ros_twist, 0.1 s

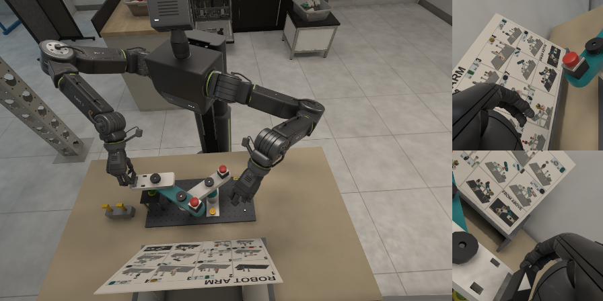R 500 23 250, 0 0 -100, 86 50 0, 39, tips 12 12 104, 20 64 105, 6 64 105, -9 36 47, -18 35 43. L 402 420 286, 0 0 -100, -97 26 0, 43, tips 12 -11 104, 20 -67 106, 6 -68 105, -8 -34 56, -18 -34 49. Base. Camera 657 515 899, -51 -29 -81, -45 89 -3

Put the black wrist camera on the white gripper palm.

right_twist: {linear: {x: 0.000, y: 0.000, z: 0.000}, angular: {x: 0.00, y: 0.00, z: 0.00}}
right_gripper: {position: 0.024}
right_thumb: {thumb_x: 0.000, thumb_y: 0.000, thumb_z: 0.000}
right_index: {index_x: 0.000, index_y: 0.000, index_z: 0.000}
right_middle: {middle_x: 0.000, middle_y: 0.000, middle_z: 0.000}
right_ring: {ring_x: 0.000, ring_y: 0.000, ring_z: 0.000}
right_little: {little_x: 0.000, little_y: 0.000, little_z: 0.000}
left_twist: {linear: {x: 0.001, y: -0.004, z: 0.001}, angular: {x: 0.00, y: 0.00, z: 0.00}}
left_gripper: {position: 0.043}
left_thumb: {thumb_x: 0.000, thumb_y: 0.000, thumb_z: 0.000}
left_index: {index_x: 0.000, index_y: 0.000, index_z: 0.000}
left_middle: {middle_x: 0.000, middle_y: 0.000, middle_z: 0.000}
left_ring: {ring_x: 0.000, ring_y: 0.000, ring_z: 0.000}
left_little: {little_x: 0.000, little_y: 0.000, little_z: 0.000}
cmd_vel: {linear: {x: 0.000, y: 0.000}, angular: {z: 0.00}}
